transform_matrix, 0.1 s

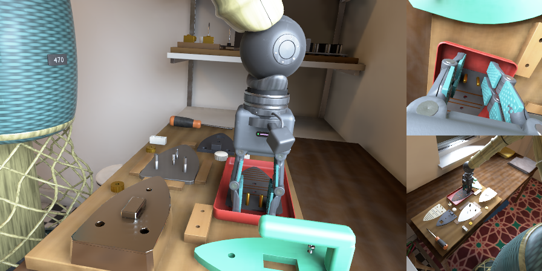R 758 -184 47, 1 0 -100, -99 -14 -1, 40. Camera 798 -593 280, -29 90 -31, 94 32 5
matrix: 0.142 -0.990 0.008 0.758 -0.990 -0.142 -0.002 -0.184 0.003 -0.008 -1.000 0.047; gripper: 0.040

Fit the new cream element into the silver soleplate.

matrix: 0.143 -0.990 0.009 0.757 -0.990 -0.143 -0.002 -0.183 0.003 -0.008 -1.000 0.063
